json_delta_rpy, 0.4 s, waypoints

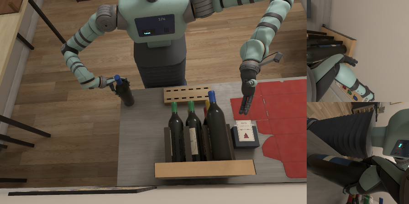R 314 -211 213, 42 52 -75, -81 58 -5, 66, tips 17 1 104, 19 81 105, 4 80 106. L 561 285 560, 71 -46 53, -60 0 80, 81, tips 12 11 103, 18 -89 104, 3 -89 106. Base. Camera 798 59 1140, -39 -10 -91, 2 99 -12

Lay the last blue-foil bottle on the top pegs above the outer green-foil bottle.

{"right": {"position": {"x": 33.3, "y": 22.4, "z": 61.2}, "rotation": {"roll": -10.1, "pitch": -10.0, "yaw": 8.5}, "grip": 0.64, "thumb": {"thumb_x": -3.5, "thumb_y": 33.5, "thumb_z": -5.1}, "index": {"index_x": -1.8, "index_y": -25.0, "index_z": -0.2}, "middle": {"middle_x": -0.3, "middle_y": -10.5, "middle_z": -0.5}}, "left": {"position": {"x": -0.4, "y": 1.7, "z": -0.3}, "rotation": {"roll": -0.1, "pitch": 0.0, "yaw": 0.0}, "thumb": {"thumb_x": 0.2, "thumb_y": -0.4, "thumb_z": 0.1}, "index": {"index_x": -0.5, "index_y": 0.8, "index_z": 0.1}, "middle": {"middle_x": 0.0, "middle_y": -0.2, "middle_z": 0.0}}, "base": {"forward": -0.1, "left": -0.1, "turn_left": 0.0}}
